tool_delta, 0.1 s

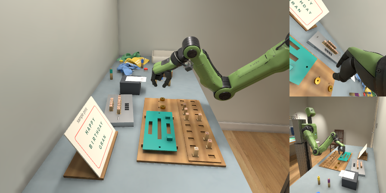R 77 343 863, 0 94 35, -99 -5 12, 11, tips 15 28 124, 15 65 125, 7 44 74, -10 40 66. Base. Camera 482, 1 42 91, 100 -3 0

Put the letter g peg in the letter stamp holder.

R500500500500500500499t500500500i500500500m500500500r500500500 B495500502
